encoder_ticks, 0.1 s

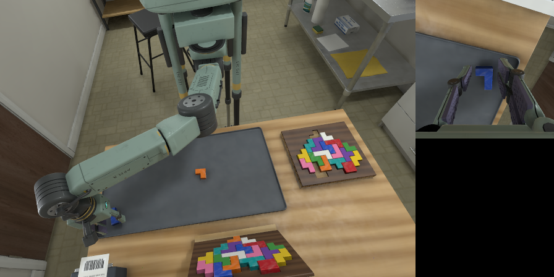R joints 6 108 95 59 71 95 -78, 741 -383 52, 0 0 -100, 21 -98 0, 46. Torso joints 588. Base. Camera 942 -56 704, -56 0 -83, 14 98 -10
2117,3281,3134,2725,2859,3126,1165,46,588,0,0,2048

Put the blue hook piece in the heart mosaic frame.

2110,3271,3140,2743,2863,3111,1150,46,588,0,0,2048
